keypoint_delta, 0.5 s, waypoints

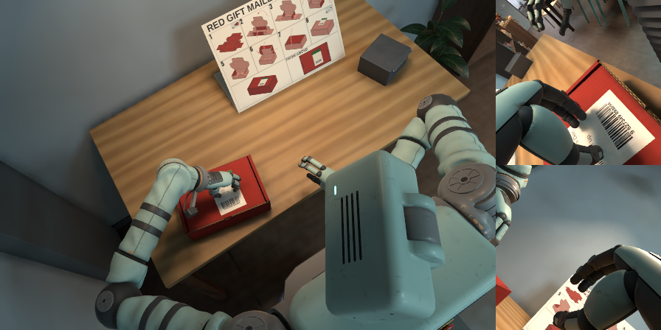R 48 895 395, -64 50 58, -38 -86 33, 35, tips 12 15 104, 18 63 105, 4 63 105. L -170 933 360, -1 100 0, -91 -1 -42, 33, tips 13 -16 104, 18 -62 105, 3 -62 106. Base. Camera 1811, -11 90 42, 99 12 0

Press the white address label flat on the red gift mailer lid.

R500500499499496502502504499t500500500i500500500m500500500 L504506493495499498504500501t500500500i501500500m500500500 B500500500
